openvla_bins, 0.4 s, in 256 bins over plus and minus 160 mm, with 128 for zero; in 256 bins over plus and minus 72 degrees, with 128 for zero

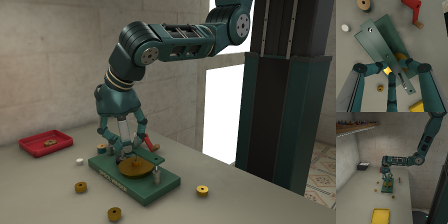R -96 81 585, 10 91 41, 96 2 -28, 27, tips 0 -20 151, 23 13 152, -17 10 150. Base. Camera 340, 0 -95 -31

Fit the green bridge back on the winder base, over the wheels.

128 144 134 128 128 128 21 128 128 128 128 128 128 128 128 128 128 128 128
